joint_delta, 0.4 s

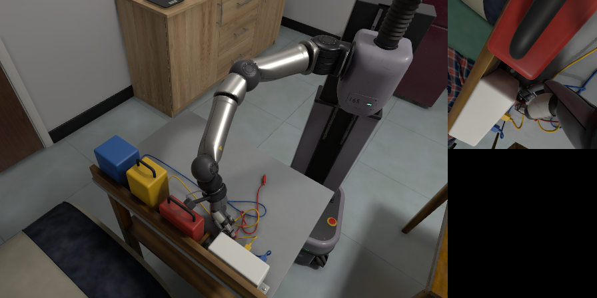R joints 91 47 60 57 143 55 -72, 616 -235 45, 44 83 -35, -23 -27 -94, 2, tips 11 41 103, 21 55 107, 6 56 108, -8 34 56. Torso joints 707. Base. Camera 992 -169 788, -65 -20 -73, -36 93 7

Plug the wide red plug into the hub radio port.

R502502499506497493501498t505516492i498490497m500490497r500500500 B500500500
